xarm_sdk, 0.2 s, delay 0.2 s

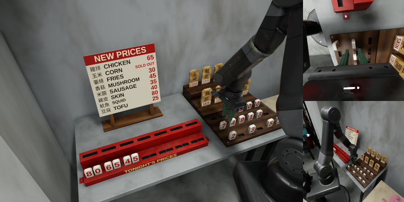R 385 105 65, 0 1 -100, 93 36 0, 28. Base. Camera -294 399 685, 79 5 -61, 3 -100 -5
arm.set_servo_cartesian([385.5, 105.2, 65.2, 180.0, -0.5, 111.0])
arm.set_gripper_position(218)
base.move(0.0, 0.0, 0.0)

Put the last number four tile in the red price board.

arm.set_servo_cartesian([402.9, 68.5, 54.3, 179.9, 0.0, 111.0])
base.move(-0.2, 0.0, 0.0)
